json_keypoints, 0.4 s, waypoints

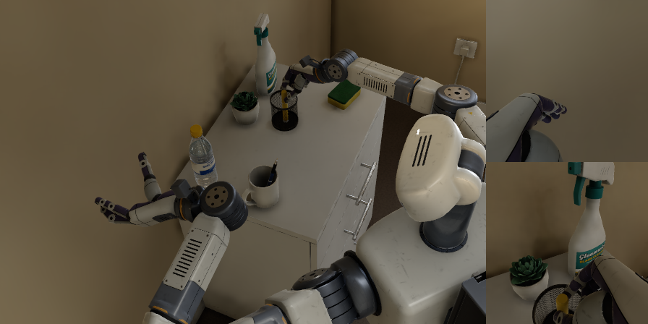R 800 -64 110, 5 58 -81, 100 -8 1, 5, tips 15 33 124, 16 61 125, 7 44 65, -10 42 58, -22 41 52. L 415 470 466, 97 24 4, 20 -88 43, 96, tips 15 12 123, 21 -106 124, 4 -106 125, -13 -107 122, -28 -104 102. Base. Camera -370 485 1360, 61 -20 -76, -42 -90 -9
{"right": {"points": [793.7, -133.4, 207.4, 787.2, -62.6, 109.8, 812.2, -64.6, 110.0], "thumb": [14.7, 32.6, 124.3], "index": [16.0, 60.7, 125.5], "middle": [6.9, 44.4, 64.7], "ring": [-10.2, 41.8, 57.5], "little": [-21.7, 40.9, 52.0]}, "left": {"points": [298.5, 441.3, 461.0, 426.5, 418.8, 490.6, 403.3, 521.2, 441.2], "thumb": [15.0, 12.0, 123.1], "index": [21.1, -105.6, 124.2], "middle": [4.0, -106.2, 125.3], "ring": [-12.6, -106.9, 121.5], "little": [-28.1, -104.4, 102.2]}, "base": [0.0, 0.0, 0.000]}

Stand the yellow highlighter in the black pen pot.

{"right": {"points": [791.8, -137.8, 222.4, 773.5, -66.2, 124.8, 821.9, -70.0, 125.0], "thumb": [14.6, 11.0, 124.3], "index": [15.0, 82.5, 125.4], "middle": [6.9, 42.6, 68.5], "ring": [-10.2, 42.0, 60.4], "little": [-21.9, 40.8, 54.8]}, "left": {"points": [299.0, 441.3, 460.9, 427.0, 418.8, 490.4, 403.8, 521.2, 441.1]}}
